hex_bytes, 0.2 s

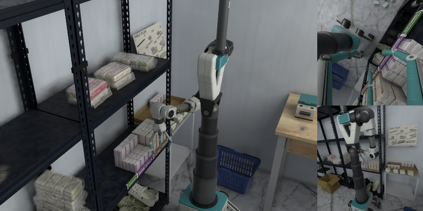R 11 1302 1758, 6 100 -1, -88 6 46, 81, tips 0 -47 199, 41 24 199, -40 24 199. Base. Camera 2117, 0 49 87, 100 0 0

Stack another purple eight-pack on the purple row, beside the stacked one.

7D78017F980080080089F80080080080080080080080080080C599806
